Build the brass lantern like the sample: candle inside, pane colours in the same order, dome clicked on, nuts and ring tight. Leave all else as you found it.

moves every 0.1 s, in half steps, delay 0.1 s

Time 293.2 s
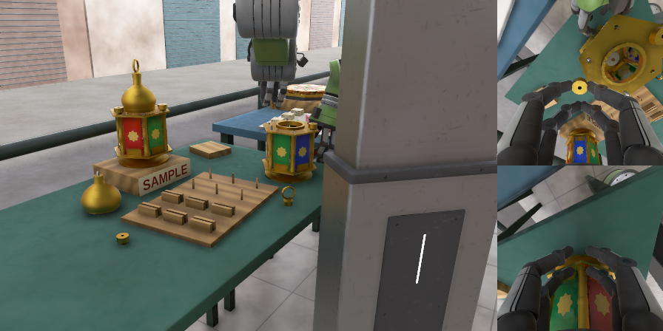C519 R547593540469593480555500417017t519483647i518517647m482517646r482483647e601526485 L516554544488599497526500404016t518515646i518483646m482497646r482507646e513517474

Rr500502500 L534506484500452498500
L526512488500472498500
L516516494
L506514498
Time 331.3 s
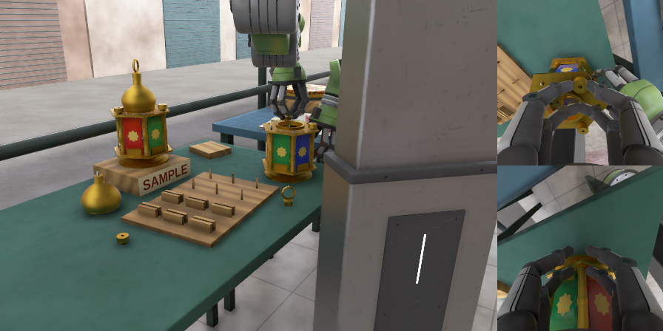C519 R547593540469593480555500417017t519483647i518517647m482517646r482483646e601527485 L529563540505599488589501546015t520515645i518484645m482495641r482504641e513510471

Rm500506503r500500501
hold
L498498500502504500500
L498498500502512500500
L496498498500522500500
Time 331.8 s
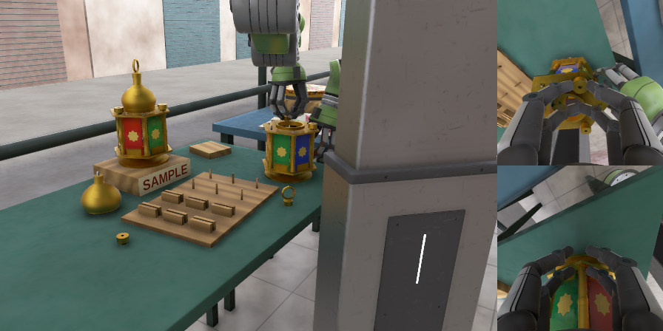C519 R547593541469593480555500416017t519483647i518517647m482517646r482484647e601527485 L529563540505599488590500543015t520515645i518484645m482495641r482504641e513509471

L496498498500528502500
L496498500502526502500
L496498500502518500500
Rm500505503 Li501546468
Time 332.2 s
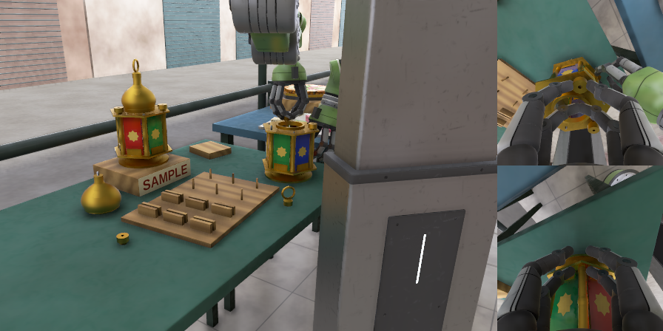C519 R547593541469593480555500416017t519483647i518517647m482517647r482484647e601527485 L528563539503599488596501528015t520515645i518484645m482495641r482504641e514508472

Li501546468
Li502546468
Li502546468
L498498500500510500500i502546468
Rr500499500 L496498500500518500500i502546468
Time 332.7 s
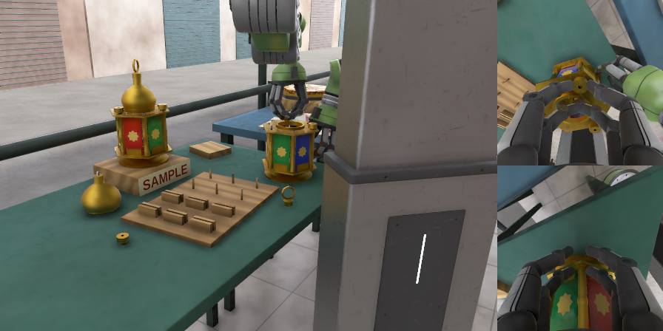C519 R547593540469593480555500416017t519483647i518517647m482517647r482484647e601527485 L528563539503599488597500526015t520515645i518484645m482495641r482504641e514508472

L496498500500522500500i502546468
L496498500502522502500i502546468
L498498500502516502500i502546468
L498498500i502546468
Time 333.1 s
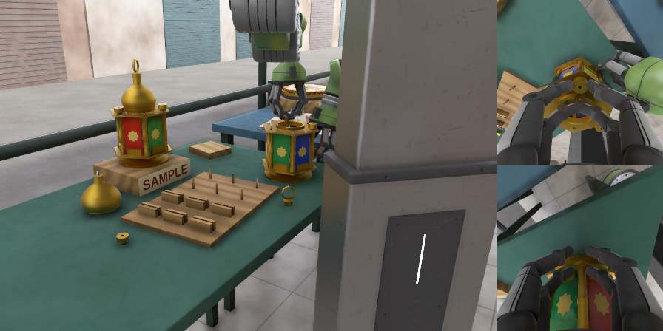C519 R547593540469593480555500417017t519483647i518517647m482516647r482483647e601527485 L528563539501599487599501514015t520515645i518484646m482495641r482504641e514507472

Li502546468
Lt497468481i503546468
L498498500500506500500i503546468
L496498500500518500500i503546468
Rm500506502r500500499 L496498500500528500500i503546468
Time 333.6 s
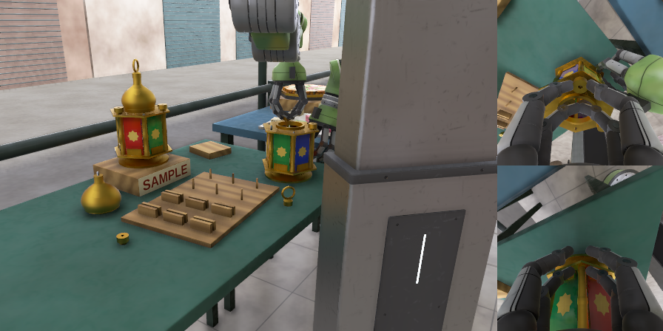C519 R547593540469593480555500417017t519483647i518517647m482516647r482483647e601527485 L527563539500599487599501511015t520515645i518484646m482495641r482504641e514507472

L496498500502524500500i503546468
Li503546467
Rr500500501 Li503546467
Rr500500501 Li503546468
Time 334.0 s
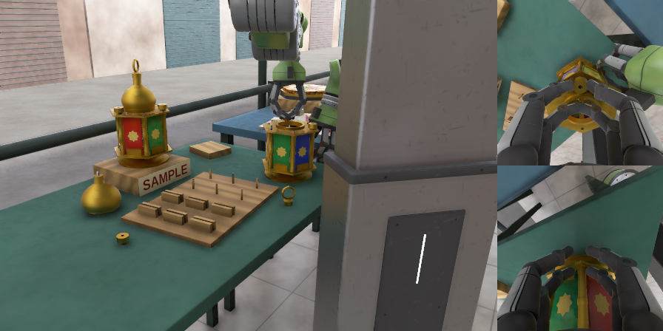C519 R547593540469593480555500417017t519483647i518517647m482517646r482483646e601527485 L527563539499599488600501499015t520515645i518484646m482495641r482504641e514506471

L498498500500506500500i504546468
L496498500500516500500i504546467
L496498500500526500500i504546467e500504500
Rm500505503 L496498500500522500500i504546467
Li504546467
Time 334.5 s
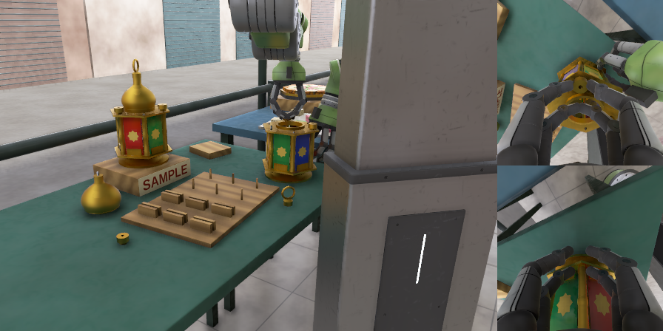C519 R547593540469593480555500416017t519483647i518517647m482517646r482484646e601527485 L527563539498599487600501491015t521515645i518484646m482495641r482504641e514506472

Li504546467
Li504546467
L500498498502504500500i504546467
L498498496500510500500i505546468
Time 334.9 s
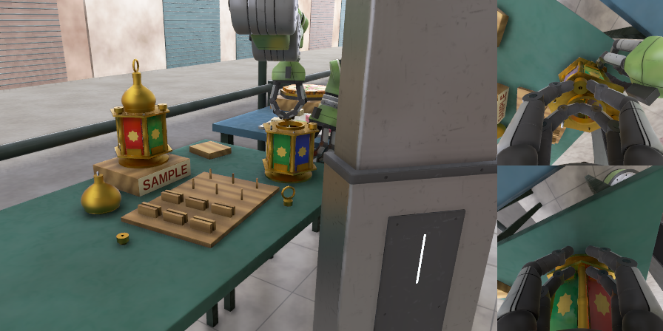C519 R547593540469593480555500417017t519483647i518517647m482517647r482484646e601528485 L526562540497599487599501487015t520515645i518484646m482495641r482504641e514507472

L498498492500518500500i505544468
R504510494 L498498492500522500500i505544469
L498498492500520500500i505543469
L498498492500512498500i505543469
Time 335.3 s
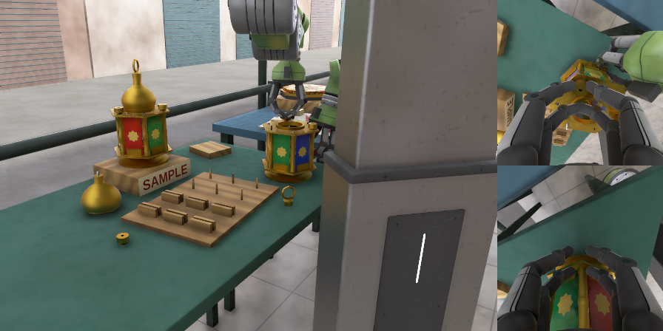C519 R547593541469593479555500417017t519483647i518517647m482517647r482484647e601528485 L526562541496599488597501477012t519515645i518486645m482495641r482504641e514506472

Rm500505503 L498498490i505543469
Li505543469
Li505543469
R504510496t500498500i500503500m500508502r500497500 Lt499475487i503535479m500526484r500475484
R510504500t500496500i500504500m500510502r500495500 Lt500491497i502513495m500510496r500491496
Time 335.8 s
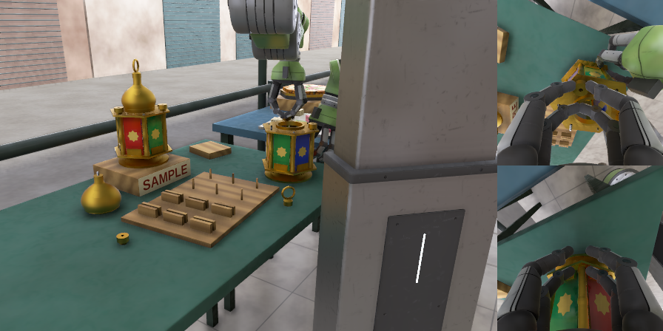C519 R547593540469593479555500416017t519483647i518517647m482516647r482483647e601528485 L526562541496599489596501472012t519514645i518486645m482495641r482504641e514506472

R518494504i500504500m500511502r500496500 L498496490t500501500i500500501m500500501r500500501
R526478512m500510501 Lt499501500i500499500m500499500r500501500
R534460520m500500499 L500496492t499501499i500499499m500499499r500501499
R544450526m500496498 Lt499501499i500499499m500499499r500501499
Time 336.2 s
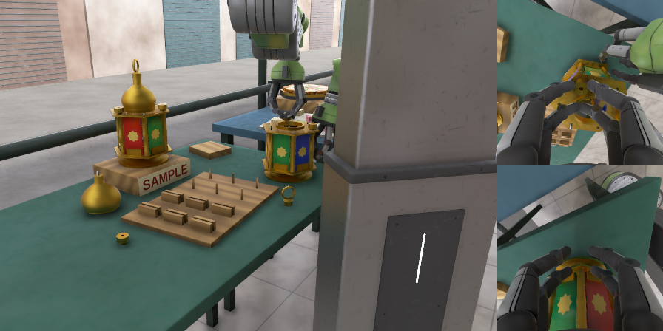C519 R550591542469593480555500417025t519479647i518520647m482526649r482479647e602527485 L526562540496599489596501472017t520518646i518484647m482493643r482506642e514506471

R546442528m500494498 L500496494t499505500i500495500m500493501r500508501
R530438520502500496500 Lt499508500i500492500m500488503r500513503
R510436506504500490500 L500498498t499507501i500492500m500487504r500514504
R498428498512500480500 L500498498t500502501i500496500m500489503r500511503
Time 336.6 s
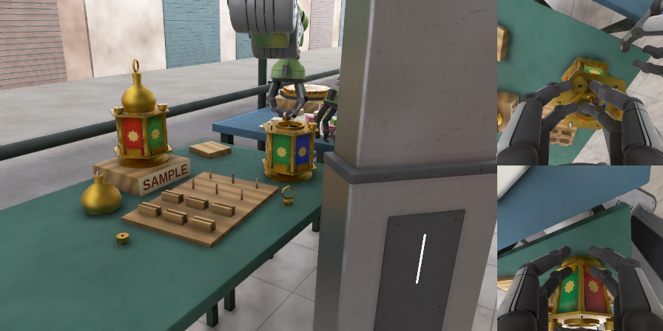C519 R558579548470593481555501416026t519479647i518521647m482522647r482479647e602524487 L526561540496599489596501472027t519522646i518479646m482487643r482513643e514505471

R496420496518500472500 L500496498m500493502r500507502
R496420496518500470500 L500494496
R496428496516500472500 L500490498e500504502
R496442496514500476500 L500478498504500500500m500499500e498510494
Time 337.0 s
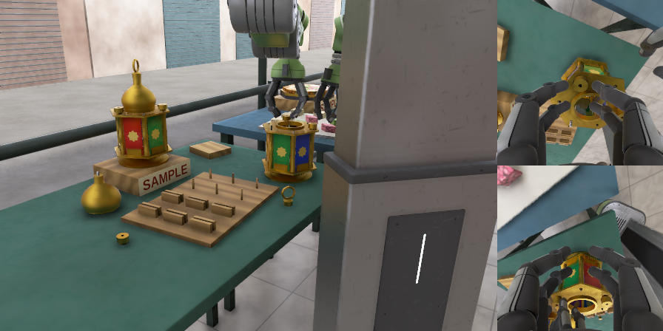C519 R559563548487599492555501416026t519479647i518521647m482521646r482479647e601518485 L526561540496599488596500472033t519525647i518475646m482477646r482524646e514505471

R498456498510500482500 L500466498510500496500m500499500
R500476498 L500464496516500494500
R500490498502498496500 L500466496518500494500e494514472
Re498500502 L500480496e496516484
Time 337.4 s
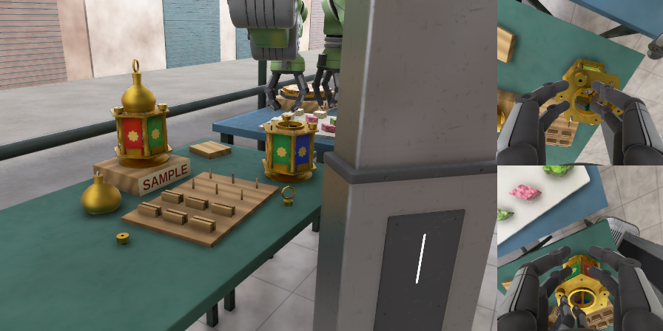C519 R558554548499600500555500416026t519479647i518521647m482521646r482479647e599512486 L526555540499600495596500472033t519525647i518475646m482476646r482524646e513506468

R500500498500500500500 L500494496504500498500e500506496
hold
hold
hold
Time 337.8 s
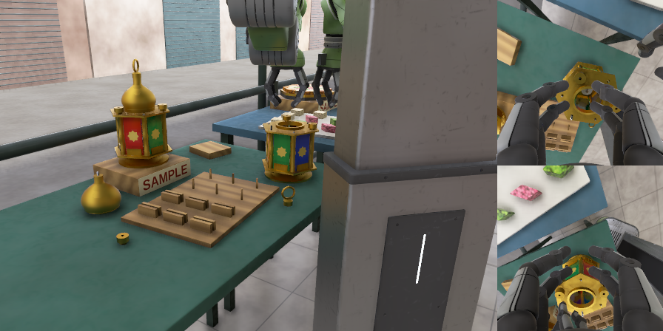C519 R558554548500600500555500416026t519479647i518521647m482521646r482479647e599512486 L526552540500600501596500472033t519525647i518475646m482475646r482524646e513508465

hold
L502500496
R500500496
R500500496
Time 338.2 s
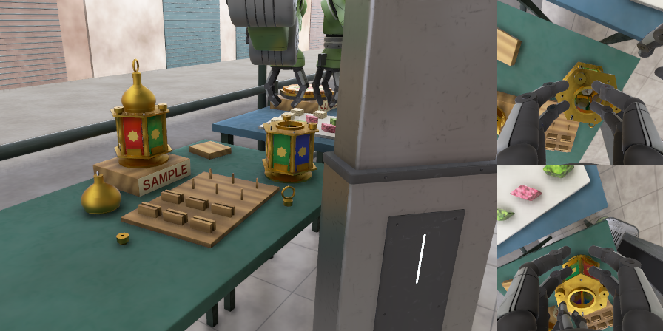C519 R558554548500600500555500416026t519479647i518521647m482521646r482479647e599512486 L526552540500600500596500472033t519525647i518475646m482475646r482524646e513508465

L500500498
hold
hold
B496498504
B486491515
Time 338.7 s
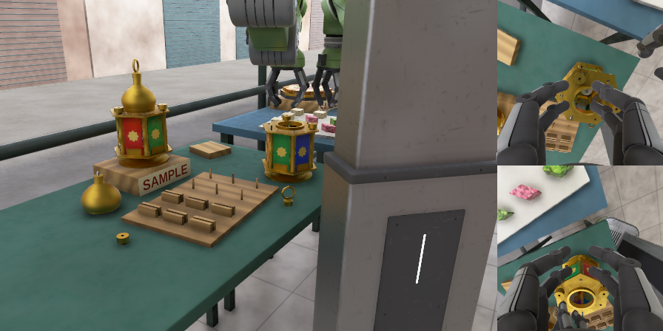C519 R558554548500600500555500416026t519479647i518521647m482521646r482479647e599512486 L526553539500600500596500472033t519525647i518475646m482475646r482524646e513508465

B473482530
B462475543
B457471549
B457472548
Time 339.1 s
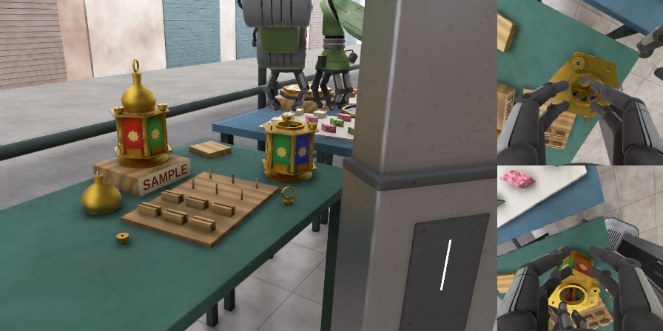C519 R558554540500600499561499421026t519479647i518521647m482521646r482479647e605512479 L526553529501600500598499479033t519525647i518475646m482475646r482524646e520508452

B464476540
B476485526
L490506512498500500500 B491494511
L486508514
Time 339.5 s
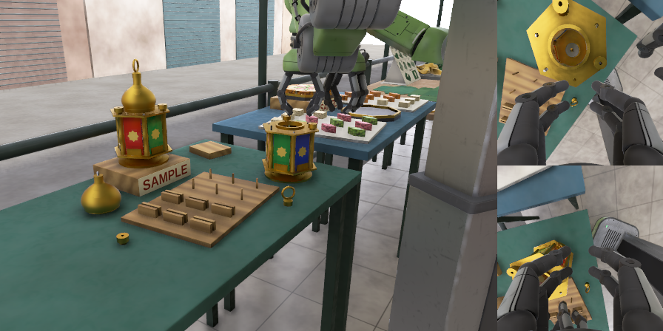C519 R563553523499600501570501429026t519479647i518521647m482521646r482479647e613512472 L532552509499600501600501491033t519525647i518475646m482475646r482524646e532508435

hold
hold
hold
hold
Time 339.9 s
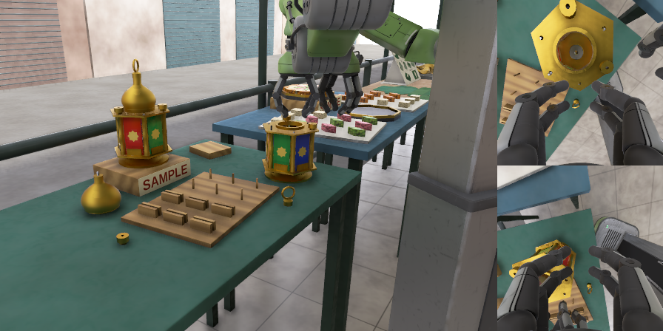C519 R559554526500600499570499429026t519479647i518521647m482521646r482479647e613512472 L529553512500600500600500491033t519525647i518475646m482475646r482524646e532508435

hold
hold
hold
hold
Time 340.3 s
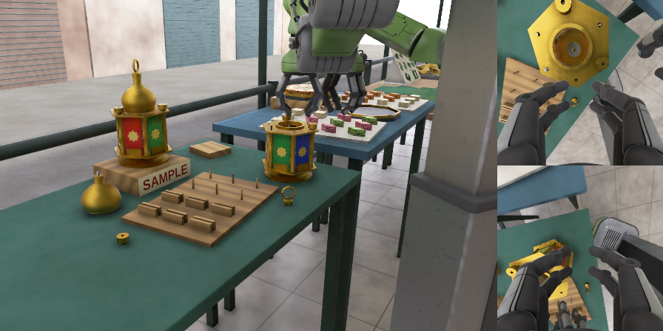C519 R561554524500600500570500429026t519479647i518521647m482521646r482479647e613512472 L531552510500600501600501491033t519525647i518475646m482475646r482524646e532508435

hold
hold
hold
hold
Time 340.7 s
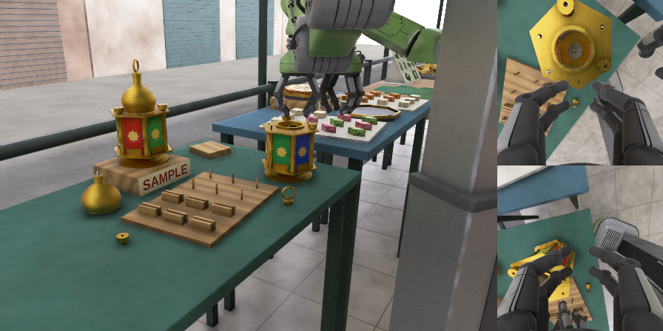C519 R560554525500600500570500429026t519479647i518521647m482521646r482479647e613512472 L530553511500600500600500491033t519525647i518475646m482475646r482524646e532508435

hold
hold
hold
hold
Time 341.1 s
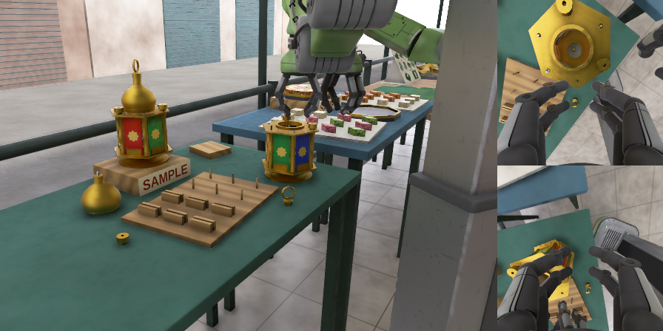C519 R561554525500600500570500429026t519479647i518521647m482521646r482479647e613512472 L530553510500600500600500491033t519525647i518475646m482475646r482524646e532508435

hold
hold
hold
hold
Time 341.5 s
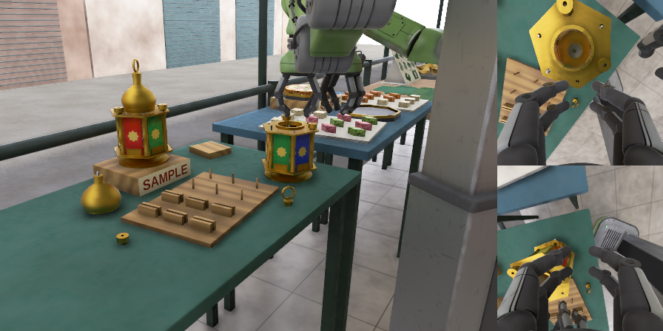C519 R561554525500600500570500429026t519479647i518521647m482521646r482479647e613512472 L530553510500600500600500491033t519525647i518475646m482475646r482524646e532508435

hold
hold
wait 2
R496510518t500504500i500496500m500495500r500504500 L478502492
R490522540498502504500t500505499i500493498m500494499r500507498 L452504486
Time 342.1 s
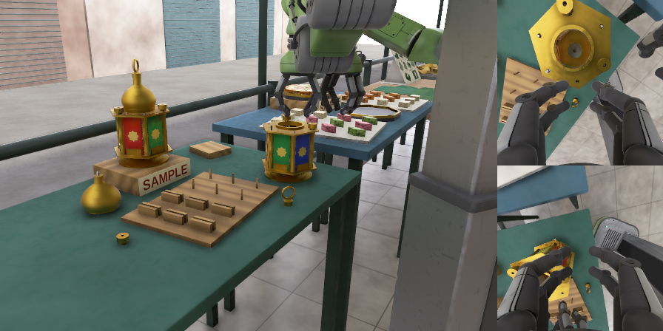C519 R561554525500600500570500429025t519479647i518521647m482521646r482479647e613512472 L530553510500600500600500491033t519525647i518475646m482475646r482524646e532508435

R486532558492506510500t500502500i500498500m500499500r500502500 L428506482
R484538566488510514500t500502499i500497499m500497499r500503499 L414508480500496500500
R482546566486512518500t500508497i500489496m500489496r500511496 L408510476498478500500
R480554556486514520500t500502499i500497499m500498499r500503499 L408508474498458502500
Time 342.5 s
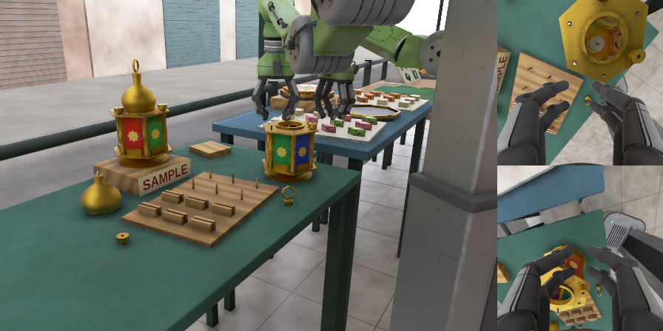C519 R557562538493599493567499425017t519483646i518516646m482517646r482484646e608515481 L514554506500600500600500494033t519525647i518475646m482475646r482524646e531508433

R478564532486514520500t500506498i500491497m500491497r500509497 L410506474498444502500
R478572510488512520500t500496502i500506503m500505503r500494503 L414508474496438500500
R478574492488512520500 L416508470496434500500
R480570486490512520500 L416508464496434500500
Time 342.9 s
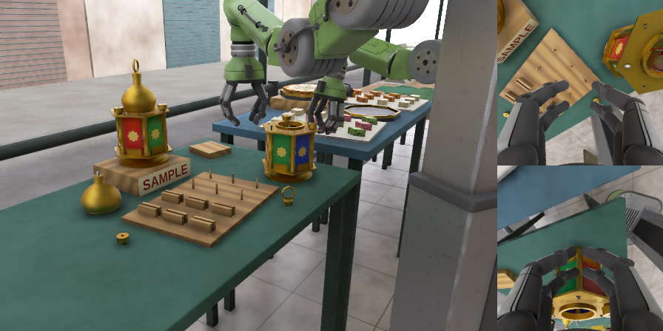C519 R552576543479596483560499420009t519487645i518511645m482512645r482489645e606520489 L495556501502600498594499535033t519525647i518475646m482475646r482524646e527509434

R482560484494508514500m500503501 L418508456496436500500
R486550488498504508500 L424508450498438500500
R490538490 L430508442498436500500
R494524492 L436508434498436500500
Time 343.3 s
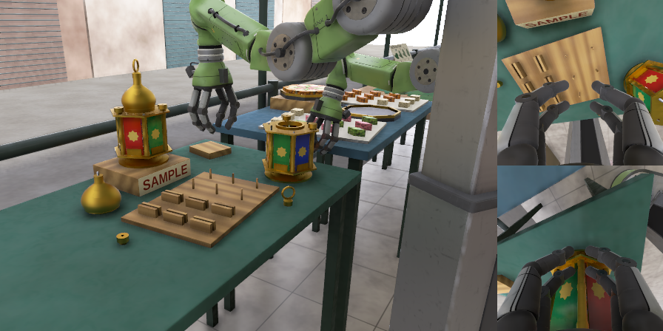C519 R548588541470593480556500417016t519484646i518516647m482516647r482484647e607525488 L478558492504600498567499574033t519525647i518475646m482475646r482524646e523511434

R496512494e498512500 L444508428498436500500e496504492
R500508496e500508500 L450508424496436498500e494510484
L454508420498436498500
R502500498 L454506420498436498500
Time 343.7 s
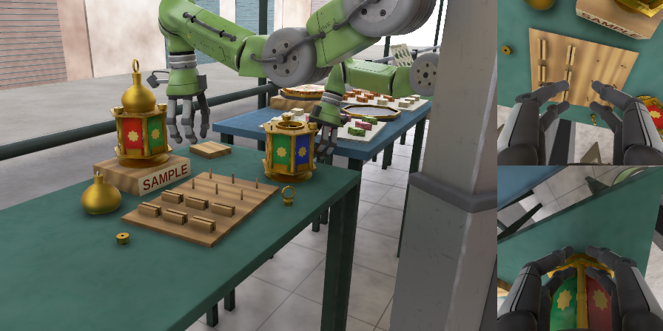C519 R547591540470593480556500417016t519484646i518516647m482516647r482484647e607527488 L465560476506600499525499597033t519525647i518475646m482475646r482524646e522513431

L454508418498436498500
L452508418498436498500
L450508418500438498500
L450508418500438498500
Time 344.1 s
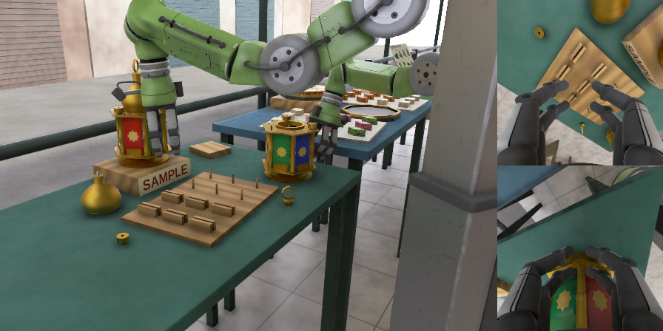C519 R547591540470593480556500417016t519484646i518516647m482516647r482484647e607526487 L455562459509600502478500598033t519525647i518475646m482475646r482524646e520515428

L450510418500436498500
L452514420500436498500
L456534430500436498500
L462556442500438498500
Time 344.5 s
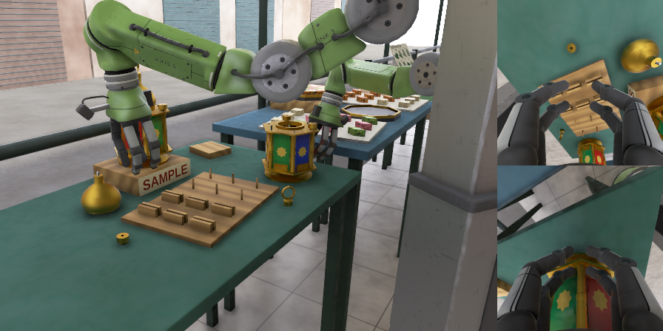C519 R547591540470593480556501417016t519484646i518516647m482516647r482484647e607526488 L445565442508599508436500577033t519525647i518475646m482475646r482524646e515518426

L476570466500446500500
L488572486500458500500
L498568498500476502500
L502556502
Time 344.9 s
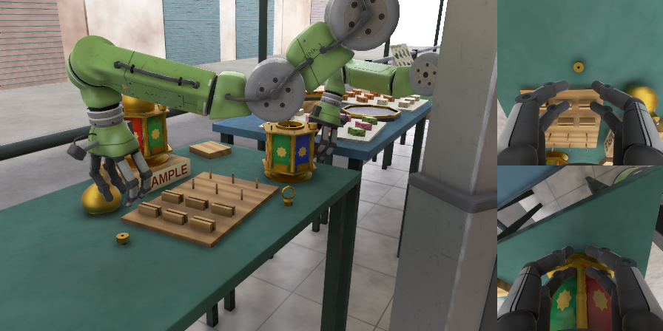C519 R547591540470593480556500417016t519484646i518516647m482516647r482484647e607526488 L439580436507599511413501549033t519525647i518475646m482475646r482524646e512525424

L504540502
R502500498 L504528500
L502518498
L502508498
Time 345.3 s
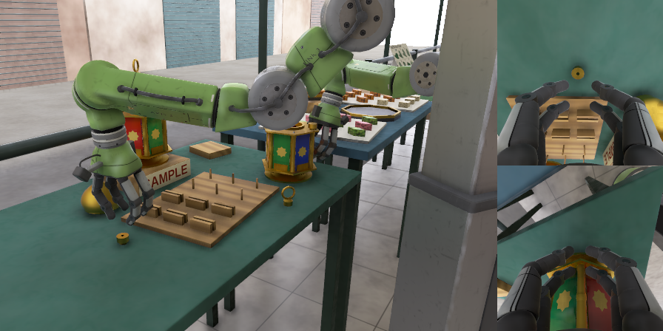C519 R547591540470593480556500417016t519484646i518516647m482516647r482484647e607526487 L440589436506599511412500548033t519525647i518475646m482475646r482524646e513529424

L502502500500500500500
L504500500
hold
hold
hold
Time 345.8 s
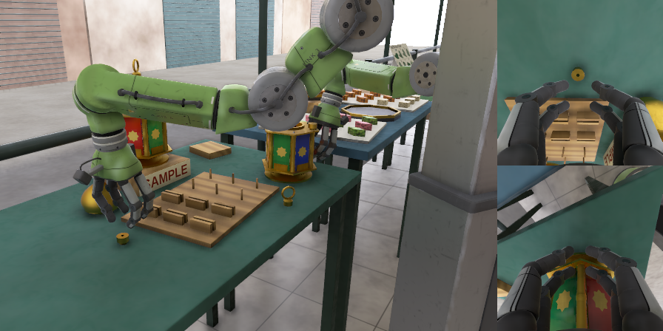C519 R547591540470593480556500417016t519484646i518516647m482516647r482484647e607526487 L440590436506599511412500548033t519525647i518475646m482475646r482524646e513529424

hold
hold
R504498500 L504496500
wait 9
Re498512502 L502516494500492500500e500518500
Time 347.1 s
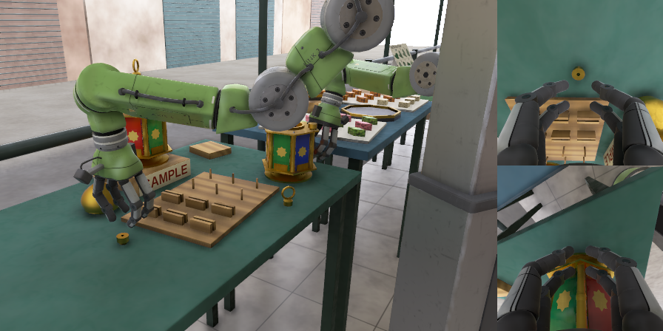C519 R547591540470593480556500417016t519484646i518516647m482516647r482484647e607526487 L440589436506599511412500548033t519525647i518475646m482475646r482524646e513529424

L500532488500484500500
L502536490500486500500
R500496500500500500500 L500526496
L502520498
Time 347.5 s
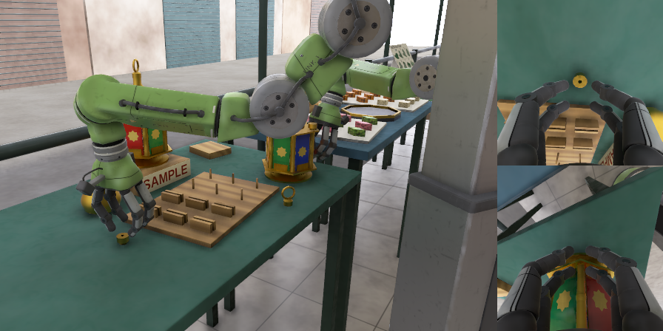C519 R547591540470593480556501417016t519484646i518516647m482516647r482484647e607528487 L440595435505599511409500541033t519525647i518475646m482475646r482524646e514532423

L502512498
hold
hold
hold
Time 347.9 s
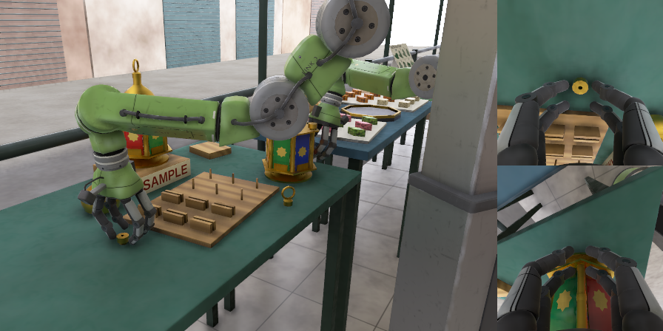C519 R547591540470593480556500417016t519484646i518516647m482516647r482484647e607528488 L440598434505599511408500540033t519525647i518475646m482475646r482524646e514533423

Lt500495500i500504500m500504500r500496500
L502500500
Lt500495500m500504500
Lt500495500i500504500m500504500r500496500
Lt500495500m500504500r500496500
